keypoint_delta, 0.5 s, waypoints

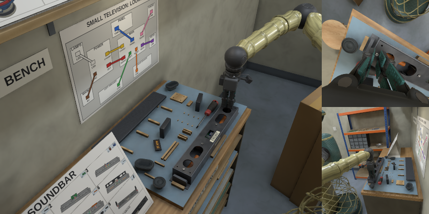R 295 809 1043, 0 100 0, -35 0 -94, 15. Base. Camera 897, 0 62 78, 100 1 0

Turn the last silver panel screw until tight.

R501500490479501486521501516 B500500500
